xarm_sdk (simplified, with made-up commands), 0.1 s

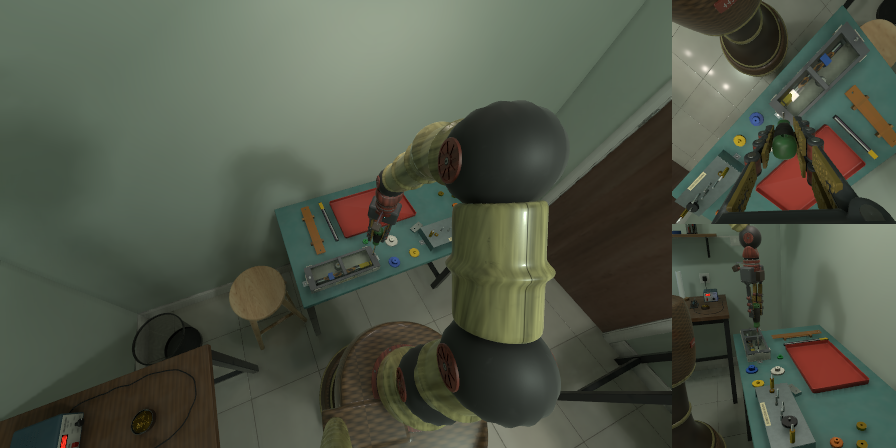R 484 -36 970, -1 1 -100, 52 86 0, 31. Base. Camera 46 181 1745, 55 -8 -83, -15 -99 0
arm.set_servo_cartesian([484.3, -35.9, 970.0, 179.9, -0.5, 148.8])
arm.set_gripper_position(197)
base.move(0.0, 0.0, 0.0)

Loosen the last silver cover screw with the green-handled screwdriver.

arm.set_servo_cartesian([488.6, -32.9, 969.8, 179.8, -0.2, 117.8])
arm.set_gripper_position(0)
base.move(-0.1, 0.0, 0.0)
